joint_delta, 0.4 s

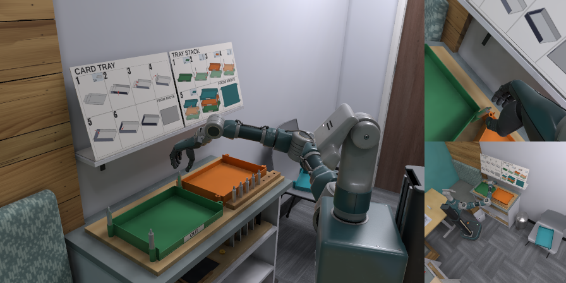R joints 108 74 -98 83 81 -56 17, 615 -465 949, 15 -2 -99, 98 -10 15, 34, tips 15 22 124, 21 71 125, 4 72 125, -13 72 121, -27 74 110. Torso joints 541. Base. Camera 162 766 1566, 24 -90 -36, -97 -26 0

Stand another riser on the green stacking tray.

R530626547589503436468501t500501500i500500500m500500500r500500500l500499500 B500500500
